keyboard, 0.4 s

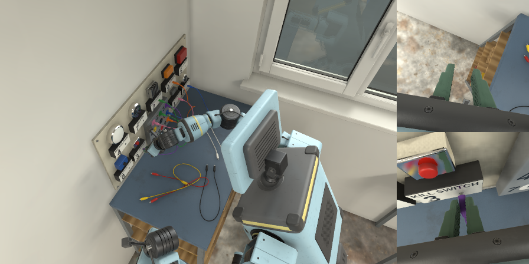R -243 1152 811, -60 76 26, 40 0 92, 11. L -175 985 269, -41 91 10, 25 1 97, 28. Base. Camera 1279, 1 78 63, 100 -1 0

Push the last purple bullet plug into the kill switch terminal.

R> a4 w2 x11
